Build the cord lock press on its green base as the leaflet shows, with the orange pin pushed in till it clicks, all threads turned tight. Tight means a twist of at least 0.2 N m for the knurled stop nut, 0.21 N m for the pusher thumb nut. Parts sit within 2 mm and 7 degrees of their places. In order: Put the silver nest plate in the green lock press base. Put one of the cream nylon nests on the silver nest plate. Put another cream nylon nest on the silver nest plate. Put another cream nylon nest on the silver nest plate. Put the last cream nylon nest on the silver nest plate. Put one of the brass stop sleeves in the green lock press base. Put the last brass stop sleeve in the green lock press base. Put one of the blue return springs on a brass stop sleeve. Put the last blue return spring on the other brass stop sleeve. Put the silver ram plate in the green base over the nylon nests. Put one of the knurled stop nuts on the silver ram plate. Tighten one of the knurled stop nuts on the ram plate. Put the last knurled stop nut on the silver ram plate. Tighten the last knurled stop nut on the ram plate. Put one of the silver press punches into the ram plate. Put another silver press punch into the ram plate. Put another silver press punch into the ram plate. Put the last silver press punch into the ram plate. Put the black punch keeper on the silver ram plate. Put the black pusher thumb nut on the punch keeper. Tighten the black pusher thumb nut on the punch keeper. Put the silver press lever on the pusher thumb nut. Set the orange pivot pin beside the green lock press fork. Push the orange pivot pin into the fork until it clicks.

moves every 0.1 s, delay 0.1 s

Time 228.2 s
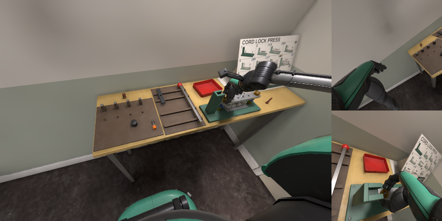C551 R578595347500600500530500595031t512523624i525569625m506569625r490542556l478541551e623520260 L395525270500600501529501404096t515512623i521394624m504394625r487393622l472396602e381524179 E482542

Rr500499506l501498504
Rr500499505l501499503
R500500500500497500500r500499505
R500500500500480500500r500500502l500500502
R500500499499463500500r500500501
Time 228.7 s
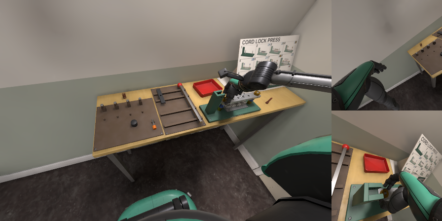C551 R578595347500600500528500596036t515521624i524572625m506572625r490540565l479539558e623520260 L395525270500600501529501404096t515512623i521394624m504394625r487393622l472396602e381524179 E482542

R500499499500460500500l500500501
R500499500501464500500
R501499501501467500500
R501499502501469501500
R501499501500469501500
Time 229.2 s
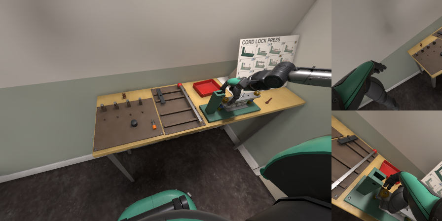C551 R578595346501600499467501594036t515521624i524572625m506572625r490540566l479538559e623513256 L395525270500600501529501404096t515512623i521394624m504394625r487393622l472396602e381524179 E482542

R500499500500469500500
R499499500500476500500
R499499500500488501500
hold
R500500500
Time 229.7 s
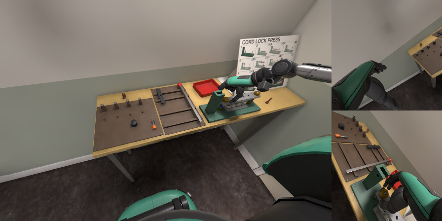C551 R578595347500600500430500572036t515521624i524572625m506572625r490540566l479538559e624518257 L395525270500600501529501404096t515512623i521394624m504394625r487393622l472396602e380524179 E482542

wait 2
Rt500501500m500499500
Rt500505500i500496500m500495500
hold
Rt500505500i500496500m500495500
Rt500504500i500496500m500495500
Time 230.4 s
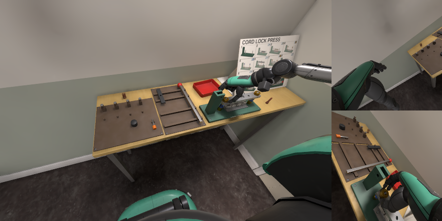C551 R578595347500600500430500571029t515525624i524569625m506568625r490540566l479538559e624518257 L395525270500600501529501404096t515512623i521394624m504394625r487393622l472396602e381524179 E482542

Rt500504500i500496500m500495500
Rt500504500i500496500m500495500
Rt500499500i500495500m500495500
Rt500501500i500499500m500499500
Rt501512496i499496498m500495497r500500499l500501499
Rt502523493i499492497m499491495r500500497l501501498
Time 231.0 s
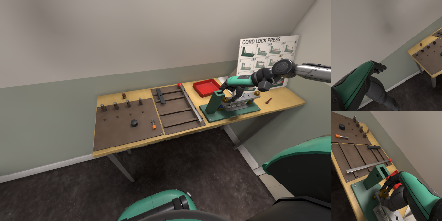C551 R578595347500600500430500571021t515527625i524563626m506562626r490540566l479539559e624518257 L395525270500600501529501404096t515512623i521394624m504394625r487393622l472396602e381524179 E482542

Rt503528490i498488496m499488494l501501497
Rr500500497
R499499500500505500500i498488496m500487494r500500497l500500498
R500499501500512500500t503522493i498490497m500489496r500500497l500500498e500496497
R500499500500517500500t503518494i499492497m500491496r500500497l500500498
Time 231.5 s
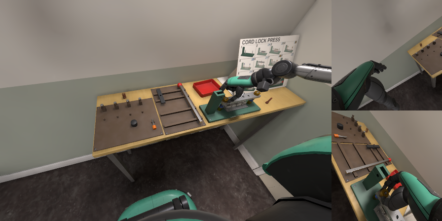C551 R578595347500600499434500575017t514530624i524562625m506562625r490540561l479540555e624518257 L395525270500600501529501404096t515512623i521394624m504394625r487393622l472396602e380524179 E482542

R500499500500519500500t504520493m499490496r500500497l500501498
R500500501500519500500t505523492i498491497m499488495l500501498
R500499501500519500500t507525491i498489497m499487494r500501498l500501498
R500499500500519500500t508526490m499486494
R500499500500519500500t509526490l500501499
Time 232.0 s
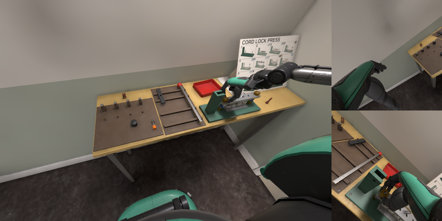C551 R578595347500600499461500592016t511531624i524562625m506562625r490541557l478541552e623513256 L395525270500600501529501404096t515512623i521394624m504394625r487393622l472396602e380524179 E482542

R499499500500519500500t510526490i497489496r499501499
R499499500500519500500
R499499500500520500500t513525491m500488495r499501499
R499499500500520500500
R499499500500520500500
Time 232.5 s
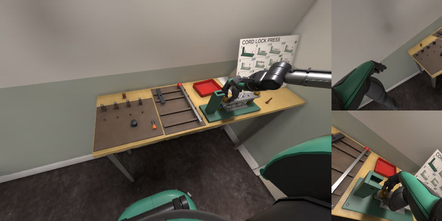C551 R578595347500600500494500600015t509531623i525561625m506561625r490542556l478542551e623513256 L395525270500600501529501404096t515512623i521394624m504394625r487393622l472396602e380524179 E482542

R499499500500519500500t515526490i497488496r500501499
R499499500500516500500
R499499500500512500500
R499499500500509500500t517526490i497488495
R499499500500507500500
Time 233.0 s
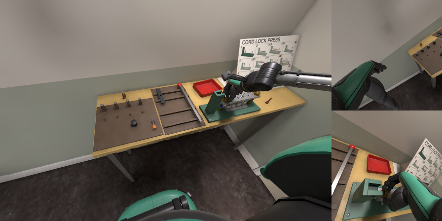C551 R578595347500600501520499598015t508531623i525561625m506561625r490543556l478542551e623517259 L395525270500600501529501404096t515512623i521394624m504394625r487393622l472396602e380524179 E482542

R499499500499507500500t518527489m499488494
R500500500500499500500
hold
hold
hold
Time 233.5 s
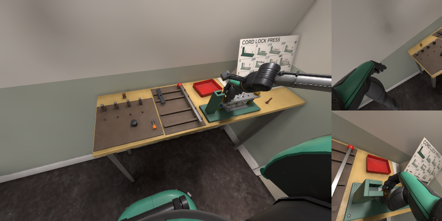C551 R578595347500600501521499598016t515530624i525562625m505561625r490543556l478542551e623517259 L395525270500600501529501404096t515512623i521394624m504394625r487393622l472396602e381524179 E482542

hold
Rt507518494i498492497m500492496
Rt502504499i499498499m500498499
Rt500499500i500501500m500501500
Rt500499500i500502500m500501500
Rt501499500i500502500m500502500
Rt501499500i500502500m500503500
Rt501494500i500507500m500507500r500499502l500499501
Rt501492500i500508501m500508500r501497503l500500503
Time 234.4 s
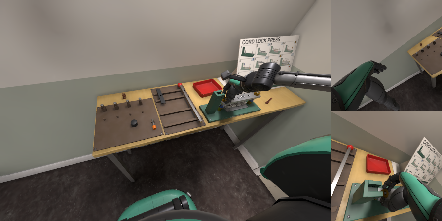C551 R578595347500600501522499598023t515527624i525565625m505564625r490543556l478542551e623517259 L395525270500600501529501404096t515512623i521394624m504394625r487393622l472396602e380524179 E482542

Rt500495500i499505501m501506500r500498506l500499503
Rt500499500r500499504l501498506
R500497500i499500500
R500489500r500500502l500500503
R500485500r500500502l500500502
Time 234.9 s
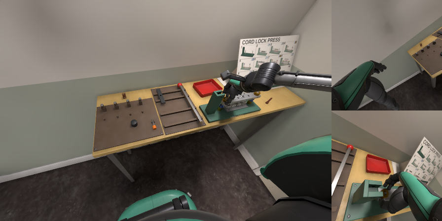C551 R578595347500600501522499597036t516521624i524572626m506572625r490540562l479539557e623517259 L395525270500600501529501404096t515512623i521394624m504394625r487393622l472396602e380524179 E482542

R500489499i500501500r500500502
Rr500500502
Rr500500502
Rr500500502
hold
R500499500t499501500i500498500m500499500
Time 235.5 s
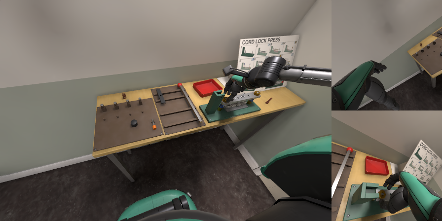C551 R578591347500600501522499597036t516521624i524573626m506572625r490540566l478539559e623516258 L395525270500600501529501404096t515512623i521394624m504394625r487393622l472396602e380524179 E482542

R500491500i500499500
R499480500t500511498i500494499m500495499r500500499l501500499
R490471501500499500500t500503500i500496500m500497500r500501500l501500500
R478467502500498500500t501506499i500496499m500497499r500500499
R463475503499496500500t500497501i500500501m500501501r500500501
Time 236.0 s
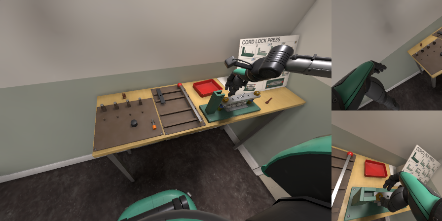C551 R575582347500600501521499598026t515527624i524567625m506568625r490540566l479539559e623515257 L395525270500600501529501404096t515512623i521394624m504394625r487393622l472396602e380524179 E482542

R451489503499495500500t500502500i500498500m500499500
R444501504500495500500t501511497i499494498m500494498r500500498l500500498
R442507504500495500500t500499500i500501500m500499500r499500500l500500501
R442510504500496500500i500503501r500500501l500500501
R443512504500496500500r500500501e462549539
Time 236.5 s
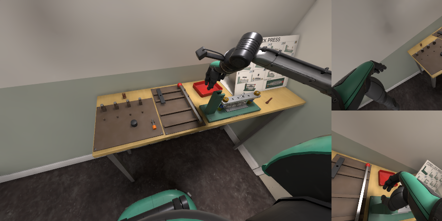C551 R549579349499600501513500599020t515531623i523565625m506566624r490540565l479539559e618538273 L395525270500600501529501404096t515512623i521394624m504394625r487393622l472396602e380524179 E482542

R443513504500495500500t500498501
R443513504500495500500
R443513503500495500500
R444513503500495500500
R444513503500495500500
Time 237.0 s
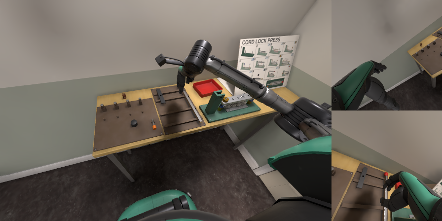C551 R520586352500600500505500600026t515527625i523567626m506567625r490540566l479539560e596559292 L395525270500600501529501404096t515512623i521394624m504394625r487393622l472396602e381524179 E482542

R444513504501495500500
R444512504501495500500e455508516
R444513503500495501500e455505513
R445513503500496501500e455504510
R447514504501496501500e456503506
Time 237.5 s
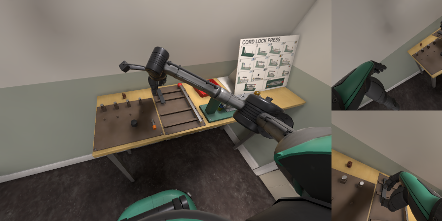C551 R490592354500600499496501600026t515527625i523567626m506567625r490540566l479539560e572565302 L395525270500600501529501404096t515512623i521394624m504394625r487393622l472396602e381524179 E482542

R458516503501497501500e466503503
R473518502501497501500
R488517501
R496513501
R500507501
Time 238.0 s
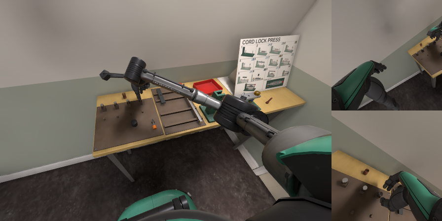C551 R474601355500600500491500600026t515527625i523567626m506567625r490540566l479539560e557567303 L395525270500600501529501404096t515512623i521394624m504394625r487393622l472396602e381524179 E482542

R501503500
hold
hold
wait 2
R500504501
R499508501499499500500
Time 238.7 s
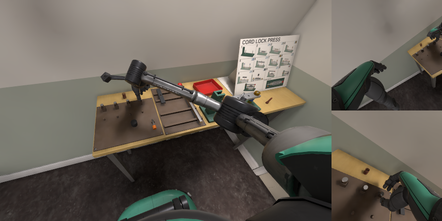C551 R474602356499600501492499600026t515527625i523567626m506567625r490540566l479539560e557568303 L395525270500600501529501404096t515512623i521394624m504394625r487393622l472396602e381524179 E482542

R499510501
R500509500
R501507500
R500504500
R500502500
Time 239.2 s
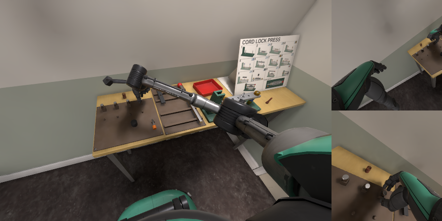C551 R474607356499600500491500600026t515527625i523567626m506567625r490540566l479539560e557569302 L395525270500600501529501404096t515512623i521394624m504394625r487393622l472396602e381524179 E482542

hold
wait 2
Rt500506500i500494500m500495500
hold
Rt500505500i500494500m500495500
Rt500505500i500494500m500495500
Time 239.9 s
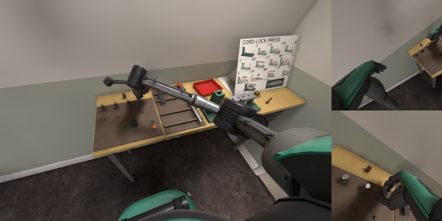C551 R474607356499600500491500600017t515531625i523563626m506564625r490540566l479539560e557569302 L395525270500600501529501404096t515512623i521394624m504394625r487393622l472396602e381524179 E482542

Rt500505500i500494500m500495500
Rt500505500i500493500m500495500
Rt500500499i500498499m500495500
Rt500503499i500496499m500499500
Rt501508498i499495499m500499499r500500499l500500499
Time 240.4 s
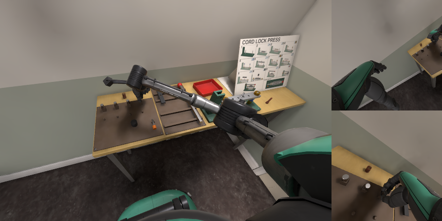C551 R474607356499600500491500600008t515534625i524556626m506557626r490540566l479539560e557569302 L395525270500600501529501404096t515512623i521394624m504394625r487393622l472396602e381524179 E482542

Rt501511497i499495498m500498498r500500497l500500497
R500492500t501509498i499495498
R500477500r500500497l501500497
R508467500r500500497
R524466501500499500500r500500497l500501498
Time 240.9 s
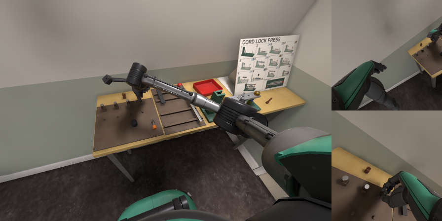C551 R474603356499600500491500600006t515536625i524556626m506558625r490540563l479539556e557568302 L395525270500600501529501404096t515512623i521394624m504394625r487393622l472396602e381524179 E482542

R540474501500498499500r500501497l500501498e536490501
R550481502t501509497i498494498m500496498l500501498e546491497
R555487502500498500500r500501498l500501498
R556490501r500501498l500501498
R556490501499498500500r500501498
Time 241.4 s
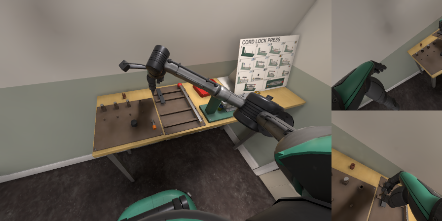C551 R494591356500600500488500599006t515536625i524556626m506557625r490541559l479541553e575564301 L395525270500600501529501404096t515512623i521394624m504394625r487393622l472396602e380524179 E482542

R556490501499498499500
R556490501500498499500
R555489502500498500500r499501499l500500499e546477476
R555489502499498500500
R556489502499498500500
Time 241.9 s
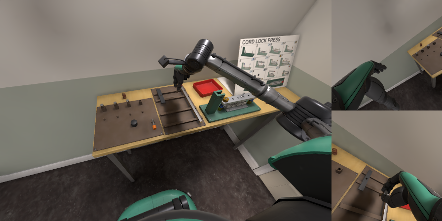C551 R523586356500600500485500599006t515536625i524556626m506557625r490542557l478542552e600557290 L395525270500600501529501404096t515512623i521394624m504394625r487393622l472396602e381524179 E482542

R555490501500498500500
R555489501500498500500
R555489501500498500500
R556490502500498500500
R556492502499498500500
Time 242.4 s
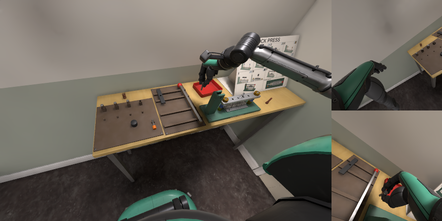C551 R552581357500600500481500598006t515536625i524556626m506557625r490542556l478542551e618538273 L395525270500600501529501404096t515512623i521394624m504394625r487393622l472396602e381524179 E482542

R556493502499498500500
R556496502500498500500e506463472
R557498501e503472476
R557500501500499500500
R557500501500498500500
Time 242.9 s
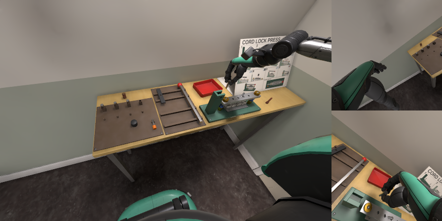C551 R581578357500600500477500597006t515536624i524556626m506557625r490542556l478542551e623516258 L395525270500600501529501404096t515512623i521394624m504394625r487393622l472396602e381524179 E482542

R555502501500498500500
R553504501500498500500
R544509501500498499500
R530515501
R515517500
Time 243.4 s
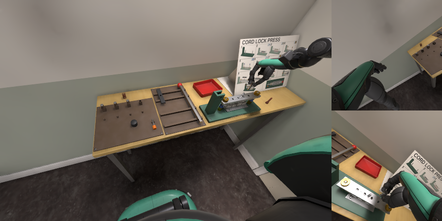C551 R609580357500600500474500597006t515536624i524556626m506557625r490542556l478542551e624514253 L395525270500600501529501404096t515512623i521394624m504394625r487393622l472396602e380524179 E482542

R505514500
R500508500
R499503500
hold
R500500500
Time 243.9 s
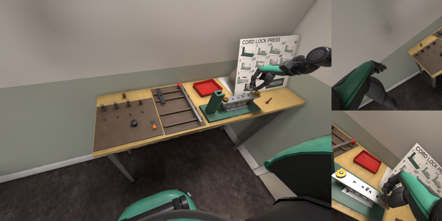C551 R612586357501600500474501596006t515536624i524556626m506557625r490542556l478542551e624515254 L395525270500600501529501404096t515512623i521394624m504394625r487393622l472396602e380524179 E482542

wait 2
R500501499t502510497r500501499
R500503498500499501500
R500504497
R500504498
R500503499
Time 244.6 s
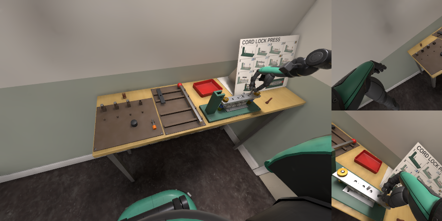C551 R612587357500600500473500596006t515536625i524556626m506557625r490543556l478542551e624515253 L395525270500600501529501404096t515512623i521394624m504394625r487393622l472396602e380524179 E482542

R499502500
hold
R500501500
R500501500
R500501500
